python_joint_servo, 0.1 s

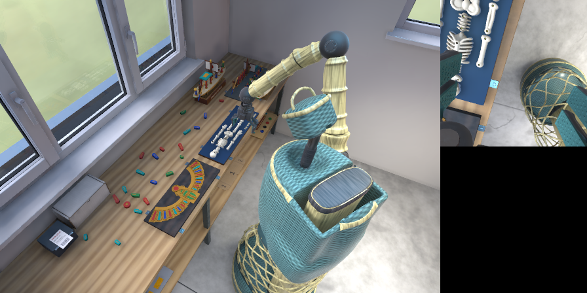R joints 157 9 27 125 -28 -40 102, 564 -60 192, 1 1 -100, -85 -53 -2, 112. Torso joints 523. Base. Camera -419 695 1348, 58 -35 -73, -51 -86 1
arm.servo_j([2.732, 0.161, 0.473, 2.176, -0.495, -0.705, 1.785])
arm.gripper.move(0.112)
torso.move(0.523)
base.move(0.000, 0.000, 0.000)

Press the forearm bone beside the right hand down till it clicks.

arm.servo_j([2.767, 0.176, 0.489, 2.191, -0.476, -0.739, 1.785])
